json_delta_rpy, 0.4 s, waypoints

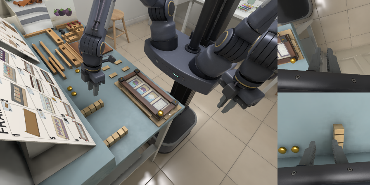R 557 -112 81, 15 0 -99, 0 100 0, 34. L 305 329 215, 1 0 -100, 35 94 0, 13. Base. Camera 742 344 634, -47 -44 -77, -74 67 7

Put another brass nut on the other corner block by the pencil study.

{"right": {"position": {"x": 54.6, "y": -89.2, "z": -9.7}, "rotation": {"roll": -0.2, "pitch": 1.5, "yaw": 0.1}}, "left": {"position": {"x": 0.1, "y": -0.3, "z": 0.0}}, "base": {"forward": 0.2, "left": 0.0, "turn_left": 0.0}}
